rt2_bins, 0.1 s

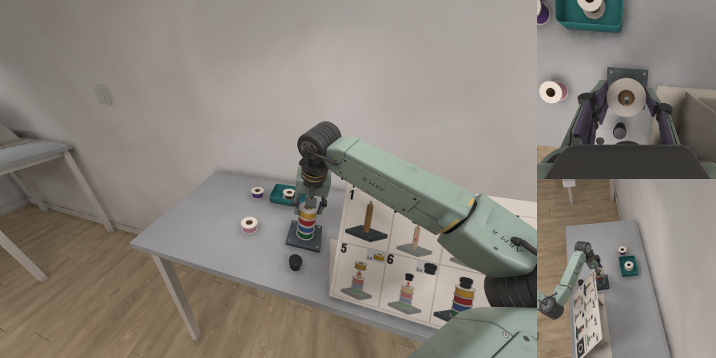R 705 -27 125, 31 -2 -95, -6 -100 0, 58. Base. Camera 245 16 485, 85 15 -50, 18 -98 0

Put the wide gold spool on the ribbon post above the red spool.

0 128 128 132 128 128 128 110 128 128 128
